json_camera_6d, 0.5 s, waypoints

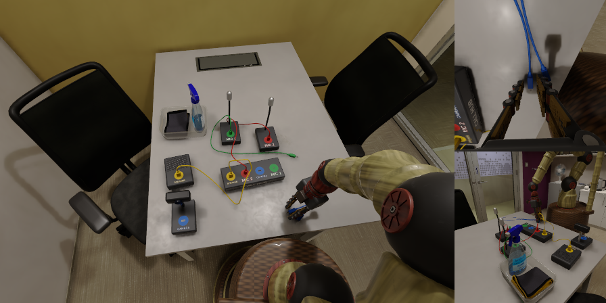R 249 225 832, -19 59 78, 39 78 -49, 29. Base. Head 3 58. Camera 851, 0 -53 -85
{"arm": {"position": [0.249, 0.225, 0.832], "rotation": [0.902, -0.208, 0.379, 0.387, 0.779, -0.494], "gripper": 0.029}, "base": [0.000, 0.000, 0.000], "head": [0.054, 1.013]}

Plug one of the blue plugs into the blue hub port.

{"arm": {"position": [0.265, 0.221, 0.837], "rotation": [0.902, -0.208, 0.377, 0.386, 0.779, -0.494], "gripper": 0.029}, "base": [0.000, 0.000, 0.000], "head": [0.051, 1.013]}
